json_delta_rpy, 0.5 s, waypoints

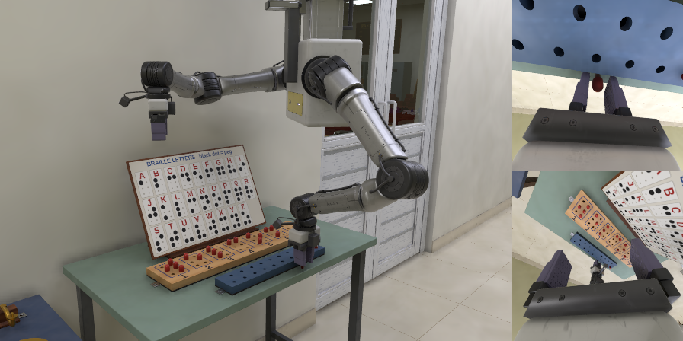R 540 177 396, 0 0 -100, 0 -100 0, 94. L 112 260 7, 0 0 -100, -82 -57 0, 26. Base. Camera 457 1499 581, -15 -96 -22, -99 15 1

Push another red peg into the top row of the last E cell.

{"right": {"position": {"x": 0.2, "y": -0.3, "z": -0.1}}, "left": {"position": {"x": 0.1, "y": -0.1, "z": 0.1}, "rotation": {"roll": 0.2, "pitch": 0.0, "yaw": 0.1}, "grip": 0.00}, "base": {"forward": 0.2, "left": 0.1, "turn_left": 0.0}}
